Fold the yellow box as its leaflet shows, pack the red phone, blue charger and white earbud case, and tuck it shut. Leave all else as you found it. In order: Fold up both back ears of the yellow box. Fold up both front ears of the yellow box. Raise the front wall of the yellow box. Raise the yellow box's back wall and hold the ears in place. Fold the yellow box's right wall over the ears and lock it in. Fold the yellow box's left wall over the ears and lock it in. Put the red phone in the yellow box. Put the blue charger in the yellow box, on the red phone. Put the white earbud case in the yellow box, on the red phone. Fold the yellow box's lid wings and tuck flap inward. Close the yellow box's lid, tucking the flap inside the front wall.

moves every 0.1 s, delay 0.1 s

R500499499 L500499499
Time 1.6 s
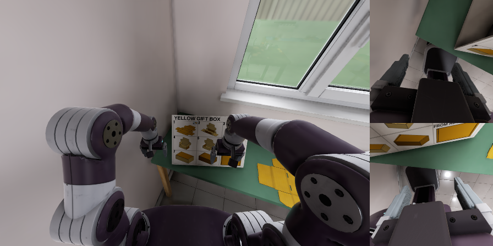C544 R543631320500600500600500497094e548540260 L461649339499600500600501497094e456546288

R500497499 L500497500
R500491499e500491500 L500491500e500491500
R500482500e500482501 L500482499e500482500
R500476500e500478500 L500476499e500478499
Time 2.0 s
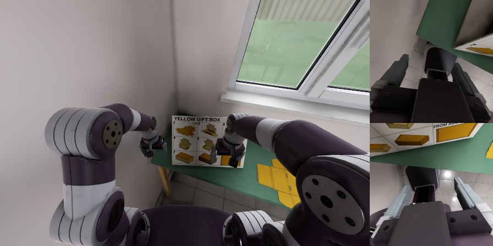C544 R543631320500600500600500497094e548540260 L461649339499600500600501497094e456545287

R500474499e500478498 L500474499e500478497
R500476499e500479499 L500476499e500479499
R500479499e500479500 L500478499e500478500
R500479500e500479500 L500479500e500479501
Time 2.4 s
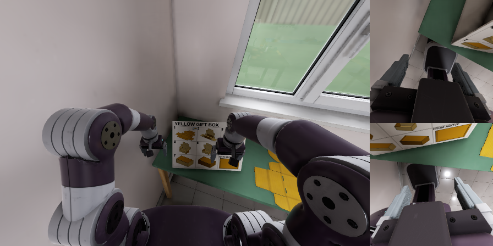C544 R543630320500600499600500497094e548540260 L461647339499600500600501497094e456545287

R500480500e500479501 L500481500e500479502
R500487499e500482503 L500487499e500483504
L500495499
hold
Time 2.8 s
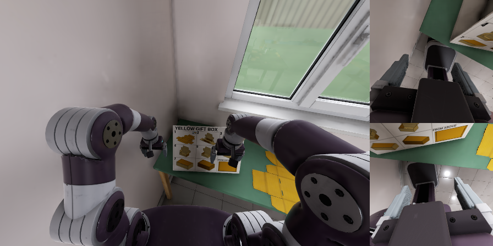C544 R543632320500600499600500497094e548540261 L461649339499600499600501497094e456546288

hold
hold
hold
B500499500
B499495498
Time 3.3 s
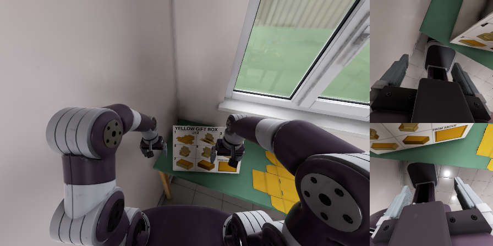C544 R543631320500600499600500497094e548540260 L461649339499600499600501497094e456546288

B497487496
B496479494
B494472492
B493466490
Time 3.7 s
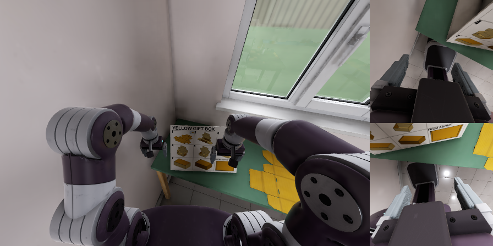C544 R544631320500600499600500497094e551540260 L462649339500600499600500497094e459546287

B491459488
B490453486
B489449484
B488444483
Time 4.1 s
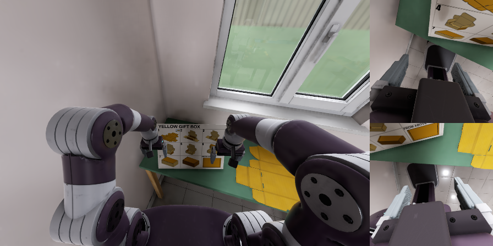C544 R543631320500600499600500497094e552540259 L461649339500600499600500497094e460546287

B486440482
B486436481
B485433479
B485432479
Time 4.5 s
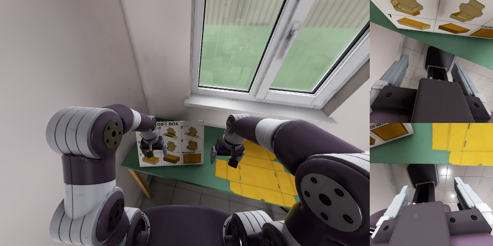C544 R543631320500600499600500497094e552540259 L461649339499600499600500497094e461546287

B485431479
B485432479
B484431479
B485434480
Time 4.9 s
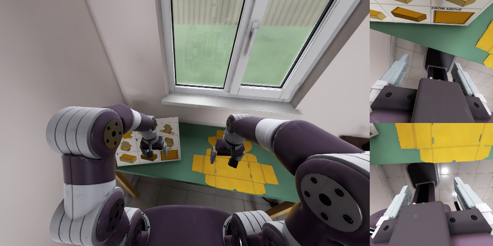C544 R543631320500600499600500497094e552540259 L461649339499600499600501497094e460546287

B486436481
B487440482
B488443483
B489448484
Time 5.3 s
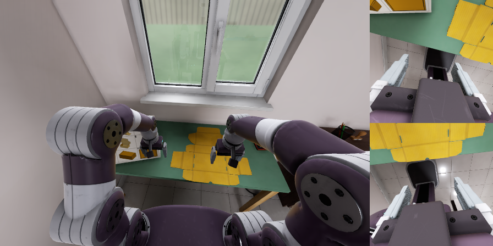C544 R543631320500600499600500497094e550540259 L461649339499600499600501497094e459546287

B489453486
B491459488
B493465490
B494473492
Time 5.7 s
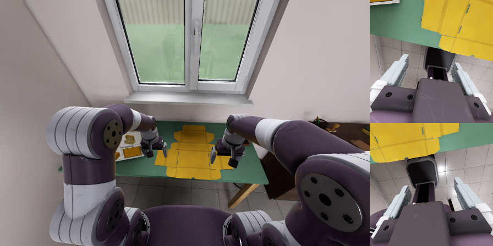C544 R543631320500600500600500497094e547540261 L461649339499600500600501497094e455546288

B496480494
B498487496
hold
hold
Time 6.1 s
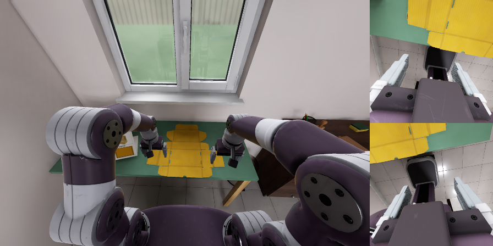C544 R543631320500600500600500497094e547540261 L461649339499600500600501497094e455546288

hold
hold
hold
hold
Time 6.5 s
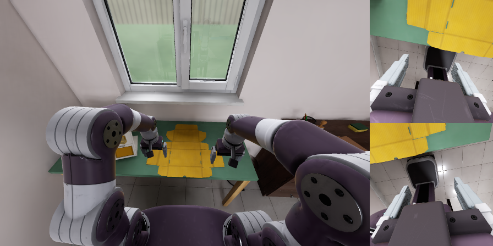C544 R543631320500600499600500497094e548540260 L461649339499600499600501497094e456546288

R502515518500500500460 L498510513500500500460
R502530536500500500460e497503553 L495520527500500500460e500508517
R502536545500500500460e498508559 L495525534500500500460e500520535
R503536544501500500460e499516556 L495525533500500500460e500520536
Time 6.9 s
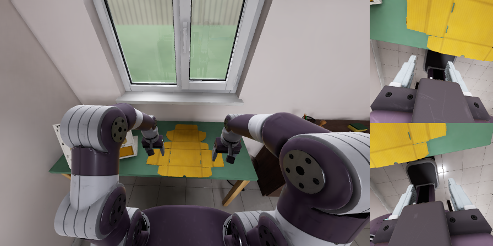C544 R544640330500600499600500497046e547542279 L460655347499600500600501497041e456552298

R504536542501500500460e499521553 L495524531501500500460e499522534
R503535541502500500484e500524550 L495523530e498523531
R503535542e500528548 L495523531e498525531
R503535543e501531545 L495523532e498527529
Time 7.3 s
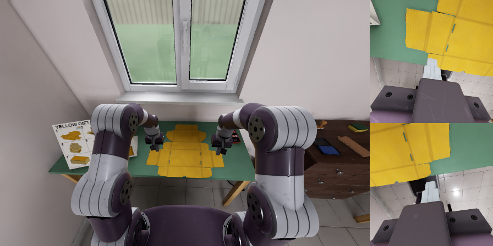C544 R545656349500600498600500497000e547553301 L458666361500600499600500497000e455562313

R503535543e501534542 L495523532e498528527
R503535542e501537540 L495523531e497529526
R503534542e501540538 L495523530e497531525
R503534542e502542535 L495523531e497533524
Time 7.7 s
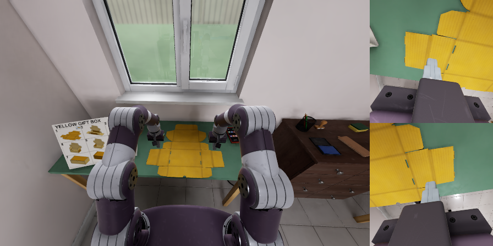C544 R546672367500600498600500497000e547569319 L456676374500600499600500497000e454575324

R503535542 L495523532e497536524
R503533539 L496522530e497535521
R502521524 L497514518
hold
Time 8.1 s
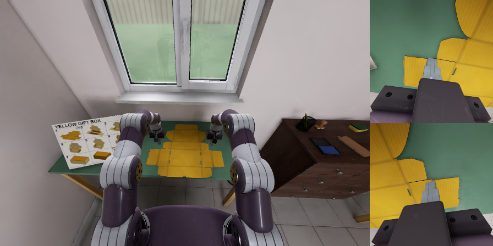C544 R547686384500600498600500497000e548587330 L454686387499600499600500497000e453588331

R500498500
hold
hold
hold
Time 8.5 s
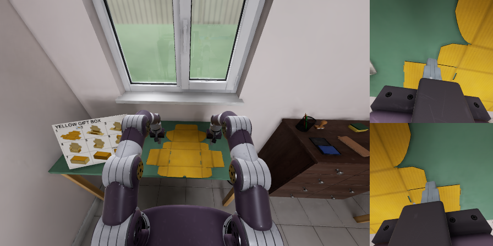C544 R547687386500600500600500497000e548587330 L454687388499600500600501497000e453588332

R502516496 L502515496
R503530491 L503528493
R503525493 L502524495
R501512498 L500512498
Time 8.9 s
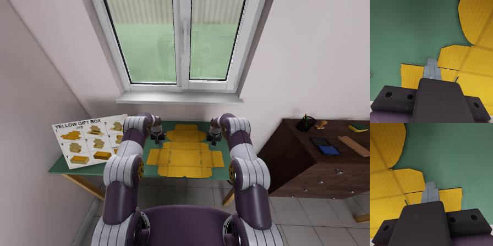C544 R548695383500600499600500497000e548592331 L454694386499600500600501497000e454592333

R500506499 L500506498
R500505499 L500505499
R500503499
hold
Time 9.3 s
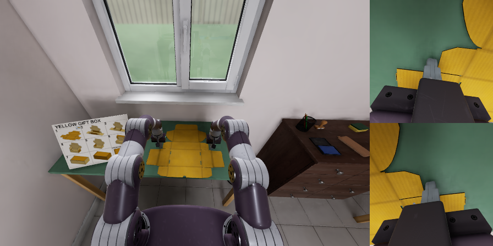C544 R548698384500600500600500497000e548593332 L454697386499600500600501497000e454594334

hold
R500501499 L500500500
R500500498 L500499499
R500499493 L505499494
R500499488 L510499488
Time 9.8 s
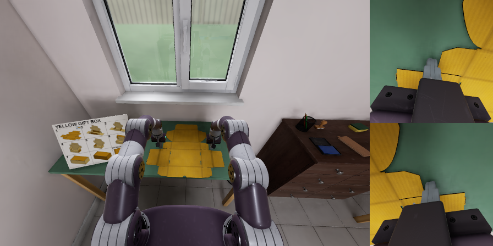C544 R548698383500600500600500497000e548592332 L455697386499600500600501497000e454593333

R504500485 L512499485
R509500485 L511499485
R509500488 L510499488
R507499492 L507499491
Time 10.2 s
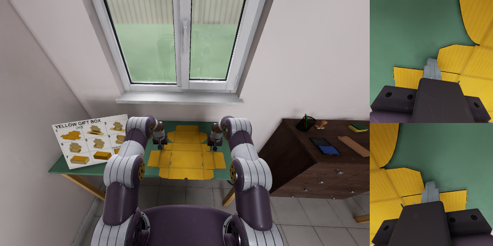C544 R551698378500600500600500497000e550589330 L459697380499600500600501497000e457589332

R506496497 L501495498
R506490504 L499490503500499499500
R504480509 L509483504500499498500
R502474510 L523479502500500498500
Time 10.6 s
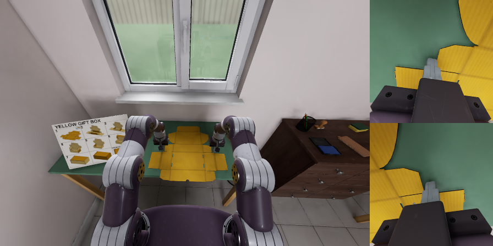C544 R553695378500600500600500497000e551586329 L460695380500600500600500498000e457587330

R501481506 L536484500500500498500
L543492500500500498500
L546496501499500497500
L544497501
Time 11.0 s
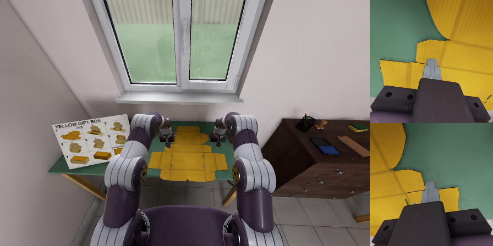C544 R554689380500600500600500497000e551585329 L476689381503600500600497498000e466586329

L527497500500500498500
L509498499
L500499499
hold
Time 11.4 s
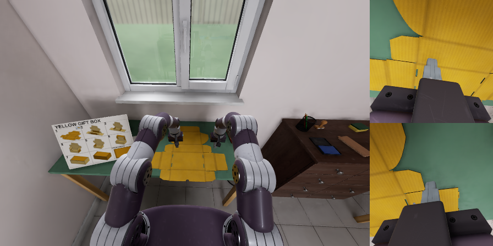C544 R553689380500600500600500497000e551585328 L486688381505600500600495498000e470587329

R500499500
hold
hold
L499498499
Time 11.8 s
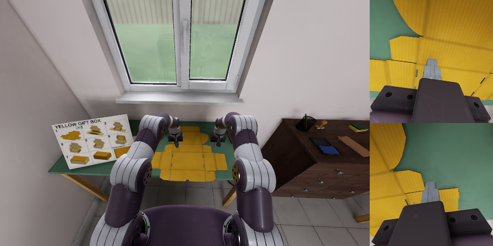C544 R554689380500600500600500497000e551585328 L486689381505600500600495498000e470587329

hold
hold
hold
R498513500500499500500 L499511500
R497524501 L498522500
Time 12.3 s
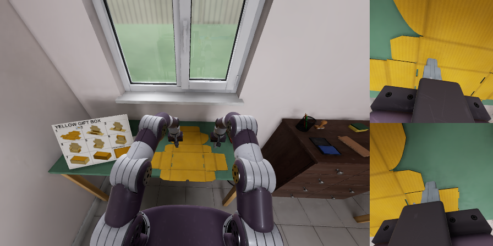C544 R554689381500600500600500498000e551587329 L486689381505600500600495498000e470588330

R498520501 L498520500500499500500
R499510500 L499511500
R500506498 L499506498
R500504498 L499505498
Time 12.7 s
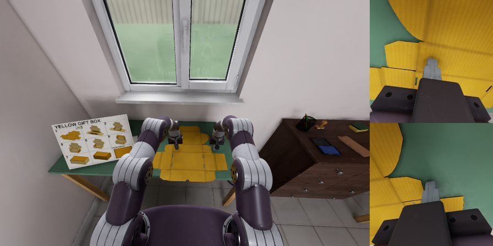C544 R553697381500600500600500498000e551591331 L485696381505600499600495499000e470592331

R500503499
hold
hold
R500502499 L500505499
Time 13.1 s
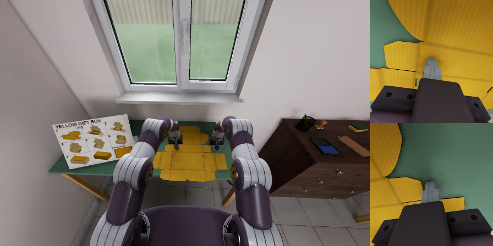C544 R553698382500600500600500498000e551592332 L485697382505600500600495499000e470593332

R499501499
R494500499
R488500499
R490497499
R496492499
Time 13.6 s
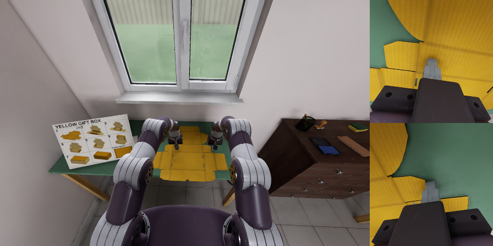C544 R550697381500600500600500498000e549591332 L485697382505600500600495499000e470593332

R495487499
R493484499
R490482500500500503500
R486482500500500505500
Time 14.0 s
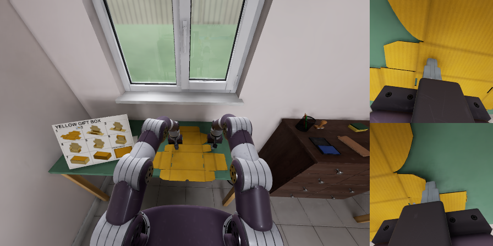C544 R548691381499600500600501498000e548587330 L485697382505600500600495499000e469593332

R481485500500499505500
R477489500500499505500
R473495500500500506500
R472499500500500506500 L500505498
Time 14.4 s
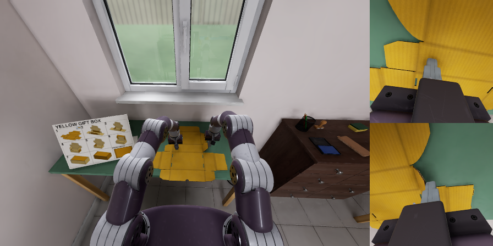C544 R540686382492600500600508498000e546584329 L485697382505600500600495499000e470593332

R473500500501500505500
R474503500501500505500
R477509500500500504500
R480514500500500503500
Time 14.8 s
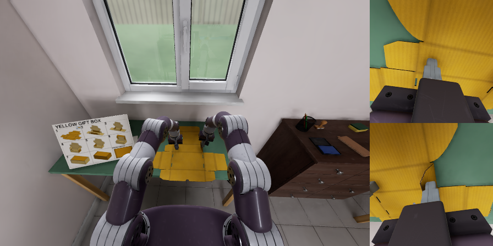C544 R529688382486599500599514498000e541585329 L485697382505600500600495499000e470593332

R485516500
R490515500
R495511499
R498507499 L500504498
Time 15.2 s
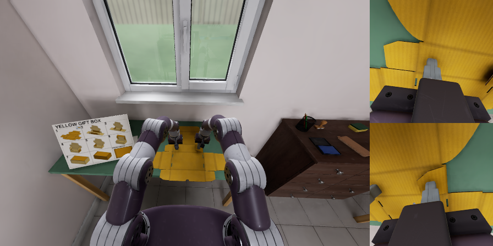C544 R524694382485599501599515498000e539590331 L485697382505600500600495499000e470593332

R499507499 L500496498
R500506500 L497488499
R500504499 L481487501501500501500
L463492502500500502500
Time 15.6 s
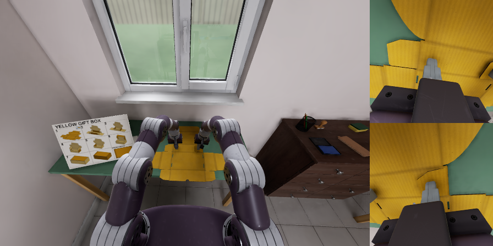C544 R524696382484599501599516498000e539591331 L482693382504600500600496499000e468590331

L454495502500500502500
L455497502500500502500
L461503502500500503500
L468510502500500503500
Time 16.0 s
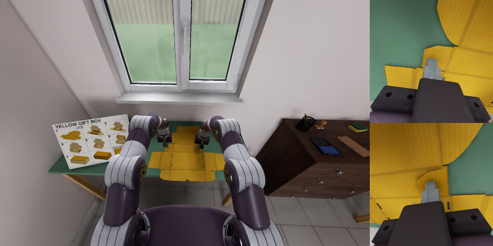C544 R524696382484599501599516498000e539591331 L463693383502600500600498499000e458588332

L482513501500500502500
L495511500
L506506500
L511501499
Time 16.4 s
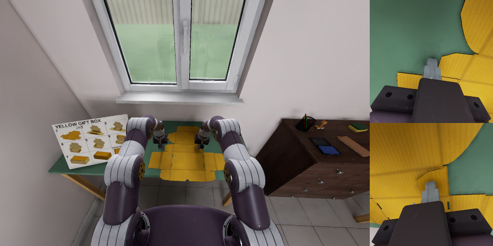C544 R524696382484599501599516498000e539591331 L459697383500600500600500499000e456592333

L509496499
L505491500
L506487500
L508484499
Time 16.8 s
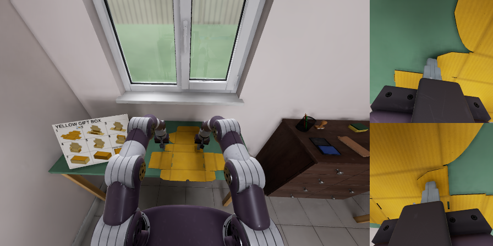C544 R524696382485599501599515498000e539591331 L461694383499600500600501499000e458590332

L512482499500500497500
L515483499500500495500
L519486499500500495500
L523490499500500494500
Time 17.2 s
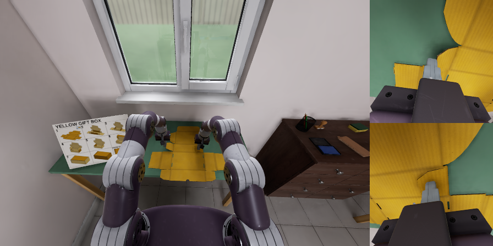C544 R525696382485599501599515498000e539592331 L466686384503600500600497498000e459585330

L527495499500500494500
L528499499500500495500
L527501499500500495500
L526504499500500495500
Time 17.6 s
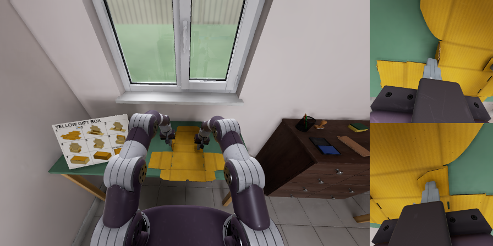C544 R524696382485599501599515498000e539591331 L477686383511599500599489498000e463585330

L523509500500500496500
L520513500500500497500
L515515499500500498500
L510515499
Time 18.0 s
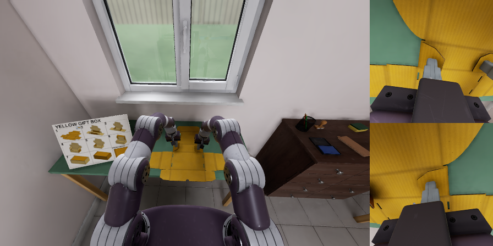C544 R524696382484599501599516498000e539591331 L486691383515599500599485498000e466589331

L505512499
R500502499 L502508500
R501493499 L500506499
R505482499 L499503499
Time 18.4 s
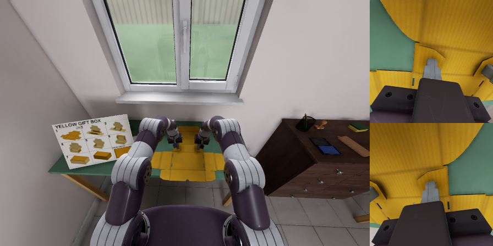C544 R524695381484599500599516498000e539590330 L487695383515599500599485498000e467592332

R512476499500500499500 L497492499
R517479498500500498500 L494481499
R519485498500500497500 L489477500500500501500
R522490497500500496500 L483479499500500502500
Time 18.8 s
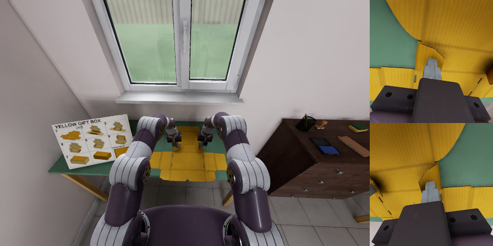C544 R531686381487599501599513498000e542584328 L485689383515599500599485498000e466588330

R530495488500500496500 L480485499500500503500
R536499476499500496500 L481491496500500504500
R530502463499500497500 L485495479500500504500
R519504453500500497500 L489500458
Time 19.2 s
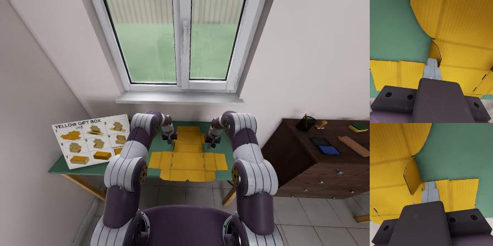C544 R544686371492600500600508498000e548577323 L477685379510600500599490498000e463581327

R512503448500500497500 L499504448500500502500
R511503447500500497500 L509507446
R512505449499500497500 L515511448499500502500
R511507450499500497500 L515515449499500502500
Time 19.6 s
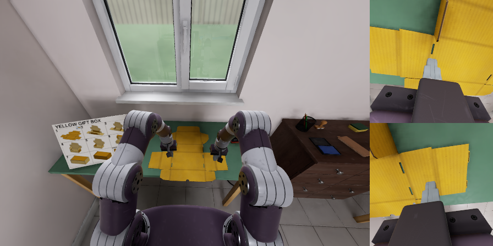C544 R550688350496600501600504498000e550569316 L479688357508600500600492498000e466573319

R508516453499500496500 L515517449499500502500
R505523460 L513515452500500502500
R502519476 L508512470
R500511491500500499500 L503509490
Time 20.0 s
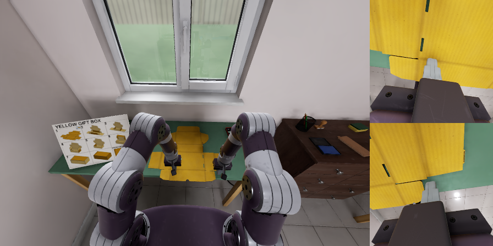C544 R552695334499600500600501498000e551571315 L484695339505600501600495498000e472572315

R499508498 L500508500
R499507500 L499507500
L499505499
hold
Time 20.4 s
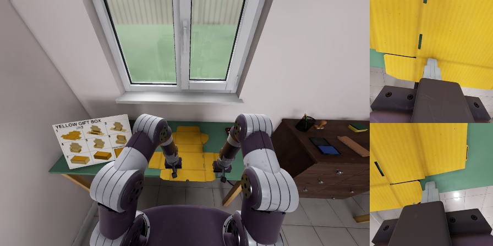C544 R552698334500600500600500498000e551573317 L485697339505600501600495498000e473574316

hold
R499502499
R497501499500501500500
R492501499
R487500500
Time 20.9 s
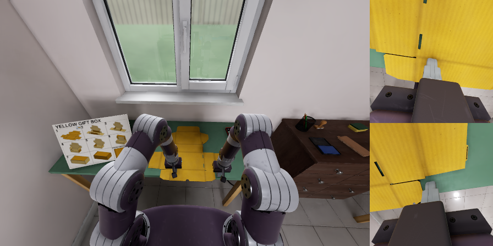C544 R551697334500600500600500498000e550572317 L484696339505600500600495498000e472574316

R489497501
R495492501
R495487501 L500506499
R493484501
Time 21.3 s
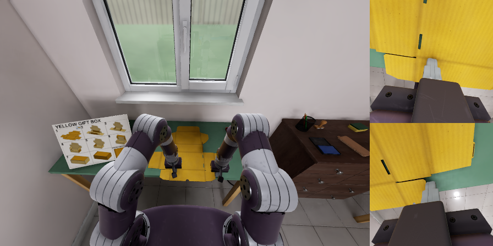C544 R549695334500600500600500498000e548570315 L484696339505600500600495498000e472574316

R489482501500500503500
R486483501501500505500
R482485501501500505500
R477488502500500505500
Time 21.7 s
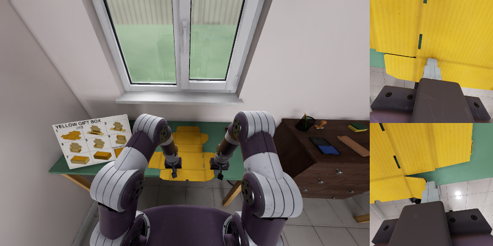C544 R545688334497600500600503497000e546564310 L484697339504600501600496498000e472574316

R473494505500500506500
R471499509500500506500
R472501508501500506500
R474503504501500506500
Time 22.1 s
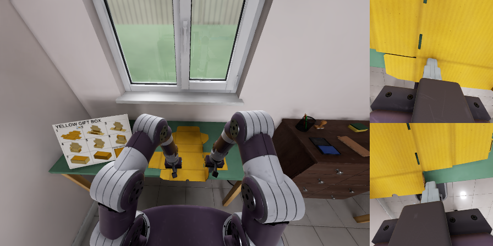C544 R534686336490600500599510497000e542565310 L485696339505600500600495498000e473574316

R477508501
R480513500500500503500
R484515500
R490514500
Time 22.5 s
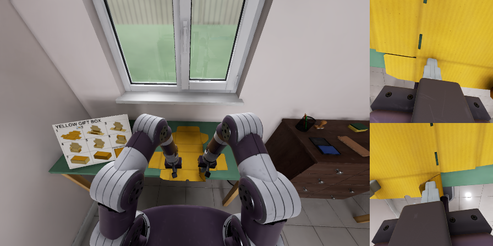C544 R525690336485599500599515497000e538570312 L485697339505600500600495498000e473574316

R495511500
R498508501 L500504499
R499506500 L500496499
R499505500 L497488499
